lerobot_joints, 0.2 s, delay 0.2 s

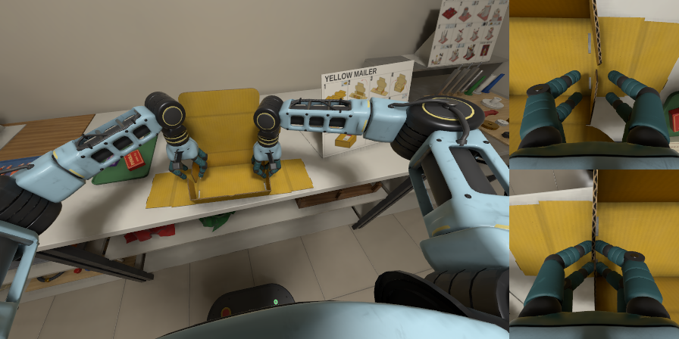R joints 96 34 -102 96 94 -81 -27, 485 -117 48, 0 0 -100, 4 100 0, 0, tips 18 -7 130, 19 7 130, -19 8 131, -19 -6 131. L joints 78 31 -75 88 79 -98 -37, 514 124 67, 0 0 -100, 4 100 0, 36, tips 19 26 131, 19 -26 131, -19 -26 131, -19 26 131. Torso joints 607. Base. Head -10 50. Camera 128 -14 503, 63 -12 -77, -18 -98 0
{"right_j1.pos": 96.0, "right_j2.pos": 33.9, "right_j3.pos": -102.0, "right_j4.pos": 95.5, "right_j5.pos": 94.0, "right_j6.pos": -81.0, "right_j7.pos": -27.1, "right_grip.pos": 0, "right_thumb_x.pos": 18.3, "right_thumb_y.pos": -7.5, "right_thumb_z.pos": 130.2, "right_index_x.pos": 18.6, "right_index_y.pos": 6.7, "right_index_z.pos": 130.3, "right_middle_x.pos": -18.6, "right_middle_y.pos": 8.0, "right_middle_z.pos": 130.7, "right_ring_x.pos": -18.6, "right_ring_y.pos": -5.7, "right_ring_z.pos": 130.9, "left_j1.pos": 78.1, "left_j2.pos": 31.2, "left_j3.pos": -75.4, "left_j4.pos": 88.0, "left_j5.pos": 79.3, "left_j6.pos": -97.7, "left_j7.pos": -37.3, "left_grip.pos": 33, "left_thumb_x.pos": 18.8, "left_thumb_y.pos": 26.5, "left_thumb_z.pos": 130.8, "left_index_x.pos": 18.6, "left_index_y.pos": -26.1, "left_index_z.pos": 131.0, "left_middle_x.pos": -18.6, "left_middle_y.pos": -26.2, "left_middle_z.pos": 131.3, "left_ring_x.pos": -18.6, "left_ring_y.pos": 26.4, "left_ring_z.pos": 131.4, "t1.pos": 607.5, "forward.pos": 0.0, "left.pos": 0.0, "turn_left.pos": 0.0, "pan.pos": -10.4, "tilt.pos": 50.3}

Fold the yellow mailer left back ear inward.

{"right_j1.pos": 94.6, "right_j2.pos": 32.9, "right_j3.pos": -104.9, "right_j4.pos": 94.1, "right_j5.pos": 93.0, "right_j6.pos": -77.6, "right_j7.pos": -27.6, "right_grip.pos": 0, "right_thumb_x.pos": 18.6, "right_thumb_y.pos": -1.2, "right_thumb_z.pos": 127.7, "right_index_x.pos": 18.6, "right_index_y.pos": -4.7, "right_index_z.pos": 124.5, "right_middle_x.pos": -18.6, "right_middle_y.pos": -4.4, "right_middle_z.pos": 124.9, "right_ring_x.pos": -18.6, "right_ring_y.pos": 7.1, "right_ring_z.pos": 124.7, "left_j1.pos": 77.6, "left_j2.pos": 41.3, "left_j3.pos": -68.5, "left_j4.pos": 91.5, "left_j5.pos": 88.6, "left_j6.pos": -95.6, "left_j7.pos": -43.4, "left_grip.pos": 33, "left_thumb_x.pos": 18.8, "left_thumb_y.pos": 26.5, "left_thumb_z.pos": 130.8, "left_index_x.pos": 18.6, "left_index_y.pos": -26.2, "left_index_z.pos": 130.9, "left_middle_x.pos": -18.6, "left_middle_y.pos": -25.8, "left_middle_z.pos": 131.5, "left_ring_x.pos": -18.6, "left_ring_y.pos": 25.8, "left_ring_z.pos": 131.4, "t1.pos": 607.3, "forward.pos": 0.2, "left.pos": -0.1, "turn_left.pos": 0.0, "pan.pos": -10.4, "tilt.pos": 50.3}
